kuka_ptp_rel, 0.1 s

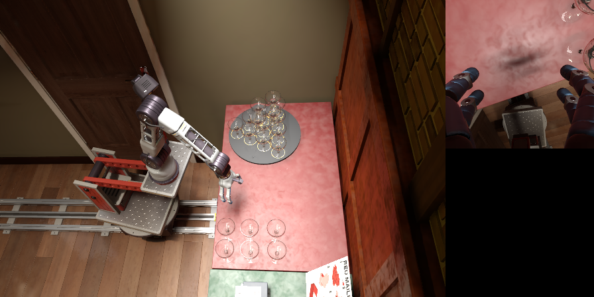R joints 10 11 126 1 35 87, 743 -74 164, 13 -1 -99, -13 -99 -1, 111, tips 18 -64 147, 18 63 147, -18 64 147, -18 -63 146. Torso joints 312. Base. Camera 1168 -876 1852, -27 50 -82, 95 28 -13

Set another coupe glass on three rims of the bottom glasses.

PTP_REL {A1 2.65, A2 1.17, A3 -1.00, A4 -0.47, A5 -0.23, A6 1.66}
GRIP(111.2)
